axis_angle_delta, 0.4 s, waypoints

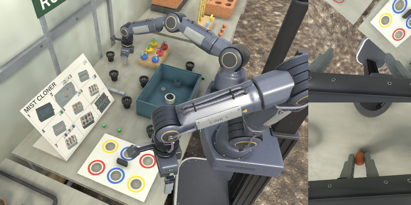R 634 -492 28, 12 0 -99, -1 -100 0, 21. L 320 400 325, 0 0 -100, 35 -94 0, 110. Base. Camera 312 792 1025, 7 -69 -72, -99 -13 3

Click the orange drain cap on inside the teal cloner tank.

right position: -5.4 4.3 6.0; rotation: -0.67 -0.70 -0.23 0.1; gripper: 0.0
left position: -0.1 0.0 0.0; rotation: -0.81 -0.58 -0.03 0.1
base: 0.0 0.0 0.0
